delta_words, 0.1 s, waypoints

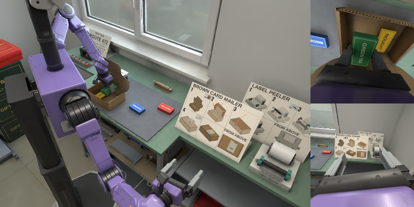R 114 659 439, 63 7 77, 76 -26 -60, 94. L -296 909 1221, 11 98 14, -77 0 63, 54. Base. Camera 1830, 1 65 76, 100 -1 0

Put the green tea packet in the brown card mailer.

R left 1 L down 40 tipaway 0 close 10 B500500500
